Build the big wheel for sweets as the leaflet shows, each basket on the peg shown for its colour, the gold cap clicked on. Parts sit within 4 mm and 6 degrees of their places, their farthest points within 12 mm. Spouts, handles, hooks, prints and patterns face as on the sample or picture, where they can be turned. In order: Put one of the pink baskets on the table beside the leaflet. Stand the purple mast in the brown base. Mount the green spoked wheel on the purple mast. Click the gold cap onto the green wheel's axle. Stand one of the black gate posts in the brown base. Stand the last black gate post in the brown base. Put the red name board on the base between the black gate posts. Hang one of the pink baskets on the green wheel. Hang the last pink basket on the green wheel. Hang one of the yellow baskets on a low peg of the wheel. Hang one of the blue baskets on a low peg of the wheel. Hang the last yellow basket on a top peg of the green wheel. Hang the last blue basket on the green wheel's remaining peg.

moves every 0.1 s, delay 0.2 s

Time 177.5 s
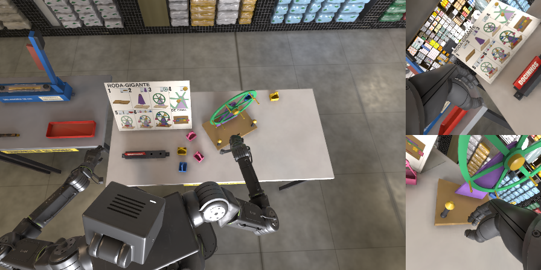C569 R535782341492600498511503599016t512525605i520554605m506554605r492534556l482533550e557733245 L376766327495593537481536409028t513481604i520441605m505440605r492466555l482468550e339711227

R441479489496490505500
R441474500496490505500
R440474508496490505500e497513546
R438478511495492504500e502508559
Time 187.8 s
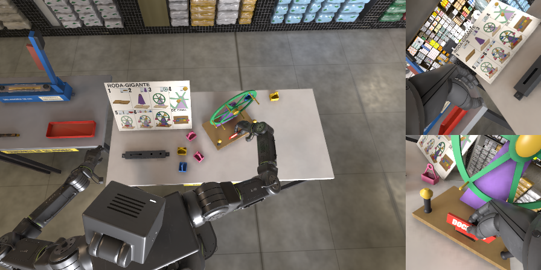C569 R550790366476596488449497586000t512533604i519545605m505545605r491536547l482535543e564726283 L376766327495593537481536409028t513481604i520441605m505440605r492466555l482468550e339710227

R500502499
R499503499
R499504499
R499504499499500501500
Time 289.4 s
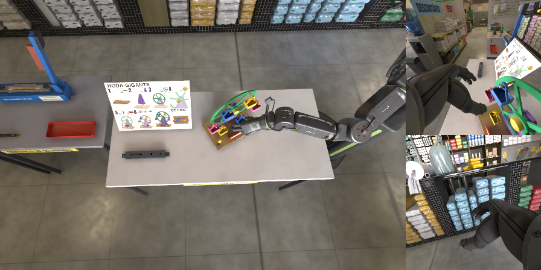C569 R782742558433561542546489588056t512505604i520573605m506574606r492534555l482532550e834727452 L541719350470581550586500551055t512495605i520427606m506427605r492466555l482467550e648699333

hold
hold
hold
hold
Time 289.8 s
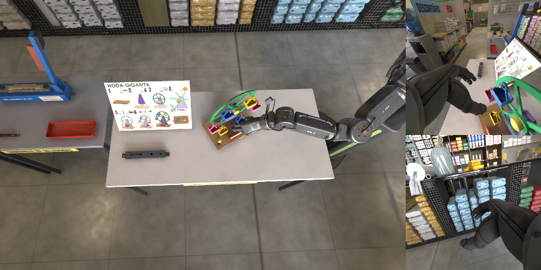C569 R781742558433560543546489588056t512505604i520573605m506574606r492534555l482532550e834727451 L541719350470581550586500551055t512495605i520427606m506427605r492466555l482467550e648699333

hold
R501501501
R502502501
hold
R501501501
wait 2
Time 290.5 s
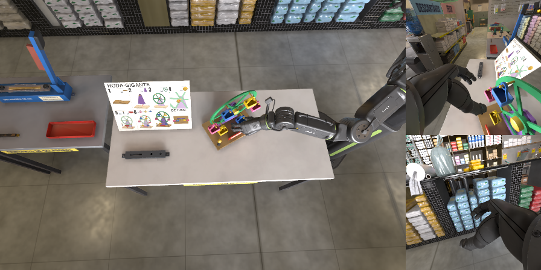C569 R782742558433560543546489588056t512505604i520573605m506574606r492534555l482532550e834728451 L541719350470581550586500551055t512495605i520427606m506427605r492466555l482467550e648699333

R501500500
R501502500 L501501500
R501507500e501506500 L501506500e500508500
R501516500e501514501 L501515500e500516500
R501525500e501522500 L501523501e501524500
R501531500e499527499 L501530501e501528500
R501532501e498529499 L501531501e501529500
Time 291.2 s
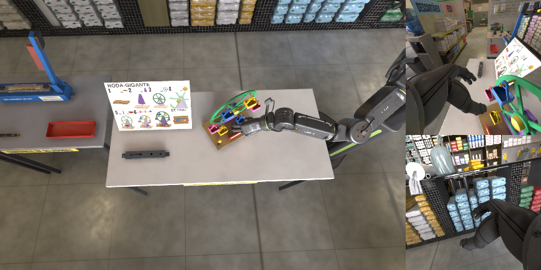C569 R782746558433560543546489588056t512505604i520573605m506574606r492534555l482532550e834731451 L541723350470581550586500551055t512495605i520427606m506427605r492466555l482467550e648704333

R501529501e499528500 L501528500e501528500
R501527500e500527500 L501526500e500527500
R501527500e500527500 L501526500e500527500
R501526500e500527500 L501525500e500527500
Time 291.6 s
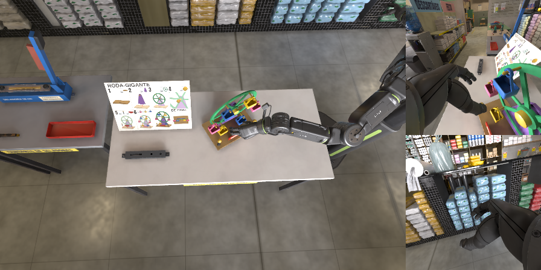C569 R782756558433560543546489588056t512505604i520573605m506574606r492534555l482532550e833741451 L541733350470581550586500551055t512495605i520427606m506427605r492466555l482467550e648713333

R501526500e500526500 L501524500e500526500
R501521500e502524501 L501520500e500524499
R501514500e502518502 L501513501e500518499
hold
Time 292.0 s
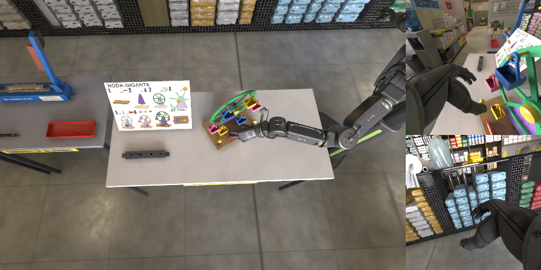C569 R782765558433560543546489588056t512505604i520573605m506574606r492534555l482532550e833750451 L541742350470581550586500551055t512495605i520427606m506427605r492466555l482467550e648722333

hold
L501500500
hold
hold
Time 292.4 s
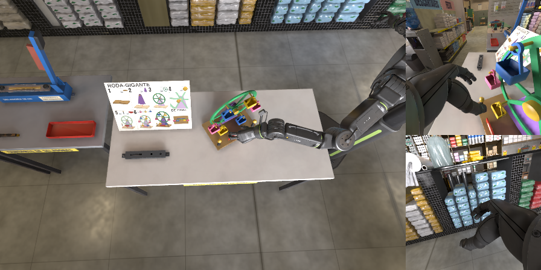C569 R782768558433560543546489588056t512505604i520573605m506574606r492534555l482532550e834753452 L541745350470581550586500551055t512495605i520427606m506427605r492466555l482467550e648725333

hold
R501501501 L499510503501499501500t501498500i499502500m500503500
L498521507502498502500t501492500i499507500m500509500
L495535511504496503500t500489500i500510500m500512500
L493545514505495503500t500490500i500510500m500512500
L492550516505494504500t500490500i500512500m500513500
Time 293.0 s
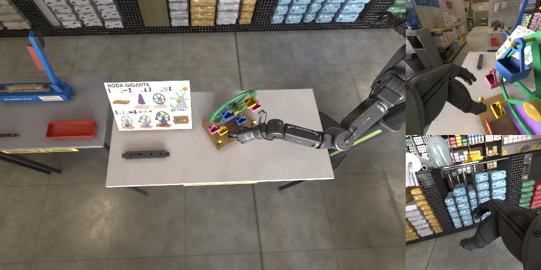C569 R782768558433560543546489588056t512505604i520573605m506574606r492534555l482532550e834753452 L540749352468580551585501553046t513490605i520431606m506432606r492466555l482467550e648728335

L492552516505494504500t500489500i500513500m500511500
L493552516505494504500t500489500i500507500m500506500
L493550516505494504500t500495499i500505499m500504499
L494543514505494504500i500503499
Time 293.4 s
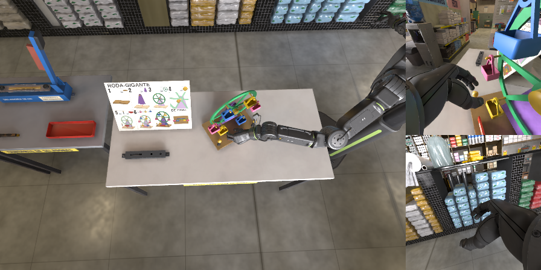C569 R782768558433560543546489588056t512505604i520573605m506574606r492534555l482532550e834753452 L537766357462576553581501558018t513477605i520446606m506447606r492466555l482467550e648738341

L496534512t500496499i500504499m500504499l500500499
L498521507502497502500t500499500i500501500m499500500l501500500
Lt500498500i500501500m500501500
Lt500500501i500499500m500498500
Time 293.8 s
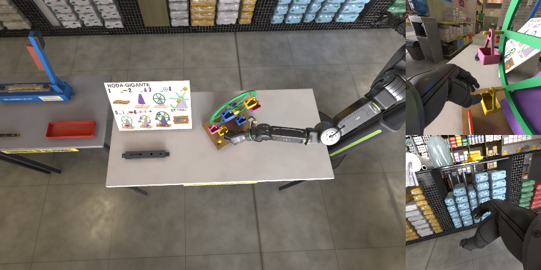C569 R782768558433560543546489588056t512505604i520573605m506574606r492534555l482532550e834753452 L535780361456571554578501563009t513472604i520450605m506451605r492466555l482467550e647744349

Li500499500m500499500
hold
hold
L497498507
L493497514500500499500
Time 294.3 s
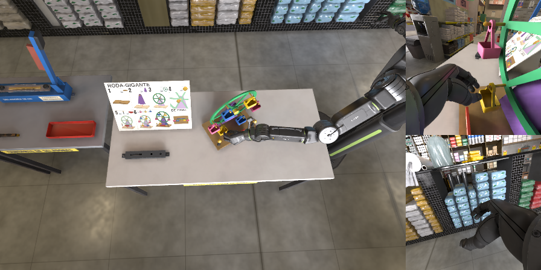C569 R782768558433560543546489588056t512505604i520573605m506574606r492534555l482532550e834753452 L534782362455571554577501564010t513472605i520449605m505449605r492466555l483467550e647744349

L492497515
L494498512
L496499508
L497499506
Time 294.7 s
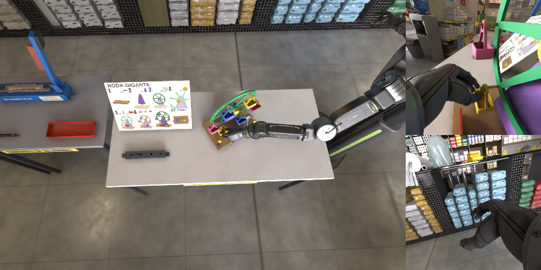C569 R782768558433560543546489588056t512505604i520573605m506574606r492534555l482532550e834753452 L532781366455571554577500564010t513472605i520449605m505449605r492466555l483467550e644744353

L498499505
hold
L501499500
L503499496
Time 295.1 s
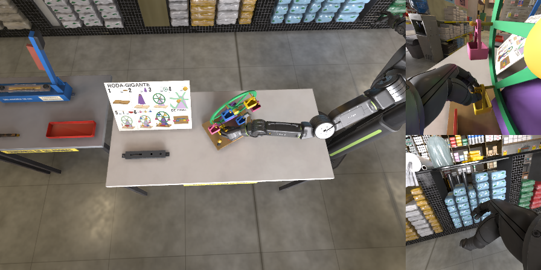C569 R782768558433560543546489588056t512505604i520573605m506574606r492534555l482532550e834753452 L531781368455571554577500564010t513472605i520449605m505449605r492466555l483467550e643743355

L508499486
L513500479
L512500482
L507500490
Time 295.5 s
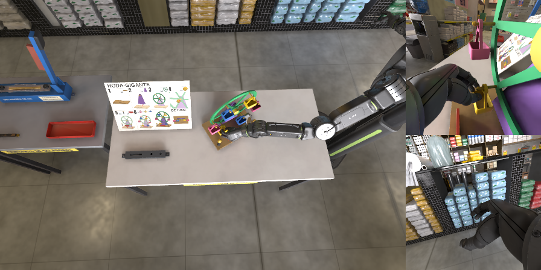C569 R782768558433560543546489588056t512505604i520573605m506574606r492534555l482532550e834753452 L533781364455571554577500564010t513472605i520449605m505449605r492466555l483467550e645744352

hold
L501499499
hold
hold
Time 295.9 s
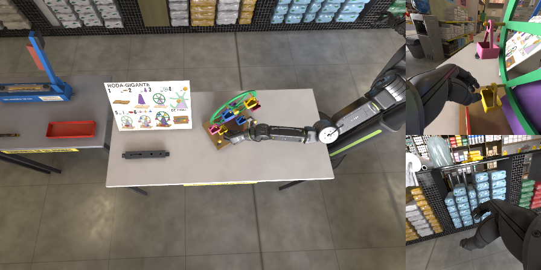C569 R782768558433560543546489588056t512505604i520573605m506574606r492534555l482532550e834753452 L534782362455571554577500564010t513472605i520449605m505449605r492466555l483467550e647744350

L513501503501501499500
L526503507502503499500e521508477
L540505513502504498500
L549505519
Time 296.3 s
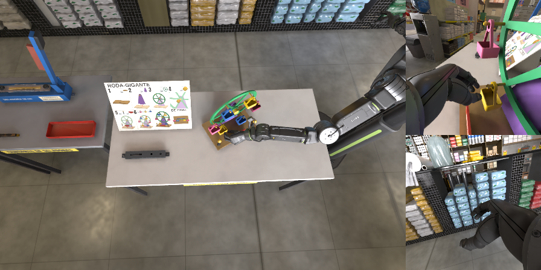C569 R782768558433560543546489588056t512505604i520573605m506574606r492534555l482532550e834753452 L538782363456571555578499563010t513472605i520449605m505449605r492466555l483467550e650746346

L553502527501501500500
L551498532500499501500
L542494531499497502500
L532493527499497502500
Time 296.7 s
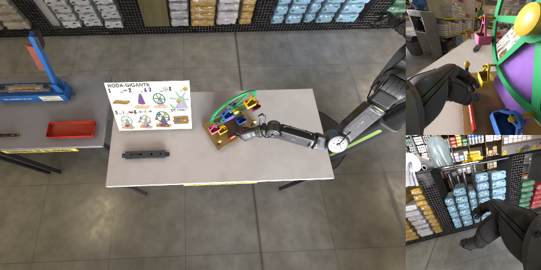C569 R782768558433560543546489588056t512505604i520573605m506574606r492534555l482532550e834753452 L554783371458571557579498562010t513472605i520449605m505449605r492466555l483467550e664753339

L519495517
L509497509
hold
L501500501500500500500
